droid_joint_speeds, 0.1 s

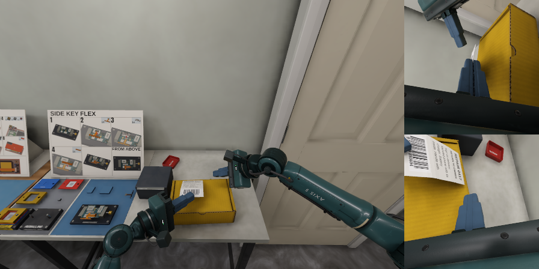R joints 44 38 -53 106 -119 53 -50, 514 -54 136, 41 63 -66, 85 0 53, 0. L joints -13 0 -7 118 64 -48 37, 428 39 124, 64 -75 -13, -20 -1 -98, 0. Torso joints 483. Base. Camera 118 0 569, 83 0 -56, 0 -100 0

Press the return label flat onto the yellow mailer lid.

[-0.03, -0.30, -0.16, -0.08, -0.30, -0.02, 0.13, 1.00, -0.01, 0.21, -0.50, -0.23, -0.06, 0.60, 0.02, 1.00, 0.010, 0.000, 0.000, 0.00]
